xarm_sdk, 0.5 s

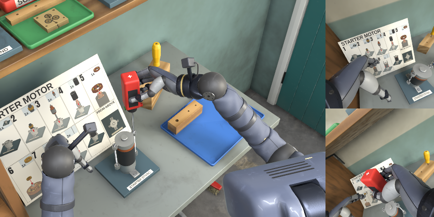R 624 -5 337, 16 91 -38, 99 -17 0, 36, tips 15 19 125, 21 70 125, 4 71 125, -13 71 122, -28 66 109. L 596 182 207, 9 -38 -92, -97 -24 0, 96, tips 15 12 123, 21 -106 124, 4 -106 125, -13 -107 122, -28 -104 102. Base. Camera -82 304 1145, 57 -33 -75, -49 -87 1
right.set_servo_cartesian([624.3, -5.1, 337.1, 179.8, -67.8, 80.4])
right.set_gripper_position(319)
right.move_thumb(15.2, 19.4, 124.6)
right.move_index(21.1, 70.2, 125.3)
right.move_middle(4.4, 70.5, 125.2)
right.move_ring(-12.6, 70.8, 121.7)
right.move_little(-28.1, 66.3, 109.0)
left.set_servo_cartesian([595.8, 182.1, 207.2, -180.0, -23.1, -76.2])
left.set_gripper_position(850)
left.move_thumb(15.1, 12.0, 123.1)
left.move_index(21.1, -105.7, 124.2)
left.move_middle(4.0, -106.2, 125.3)
left.move_ring(-12.5, -106.9, 121.5)
left.move_little(-28.1, -104.4, 102.2)
base.move(0.0, 0.0, 0.0)

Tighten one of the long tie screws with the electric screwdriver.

right.set_servo_cartesian([624.9, -5.8, 333.6, 180.2, -67.4, 80.0])
right.set_gripper_position(191)
right.move_thumb(15.6, 51.5, 114.6)
right.move_index(20.0, 52.7, 120.4)
right.move_middle(5.0, 58.6, 121.2)
right.move_ring(-12.1, 66.8, 120.8)
right.move_little(-27.5, 66.0, 109.0)
left.set_servo_cartesian([595.4, 181.9, 207.5, -180.0, -23.1, -76.2])
